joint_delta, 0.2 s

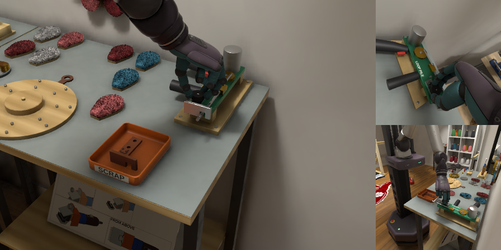R joints -10 43 -16 102 -64 13 100, 600 -79 77, 1 1 -100, 77 -63 0, 18, tips 14 29 124, 24 61 125, 6 63 125, -10 42 56, -22 41 51. Torso joints 713. Base. Camera 24 -483 519, 64 48 -60, 62 -79 4

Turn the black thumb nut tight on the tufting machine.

R484545539392698777600485t501516495i499494498m500492497r500502499l500500500 B500500500
